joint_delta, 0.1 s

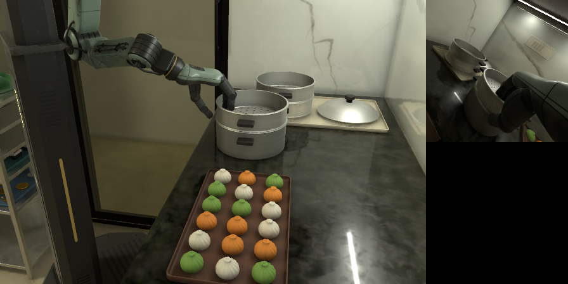R joints 78 -27 129 46 -71 -60, 303 -237 927, 29 -11 -95, 89 -35 31, 28, tips 20 32 148, 28 80 150, 5 79 149, -16 80 146. Torso joints 740. Base. Camera -247 -1131 1336, 46 77 -44, 86 -52 0

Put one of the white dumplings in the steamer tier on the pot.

R500502520495485516501t500501500i500500500m500500500r500500500 B500500500
